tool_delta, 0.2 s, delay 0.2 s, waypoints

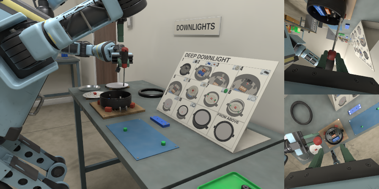R -96 16 942, 0 100 0, 18 0 -98, 54. L -87 138 1015, 19 22 -96, 98 2 20, 26. Base. Camera 335, 0 28 96, 100 -1 0

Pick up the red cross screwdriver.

R496484501500500502500 L480476552502476502474 B500500500
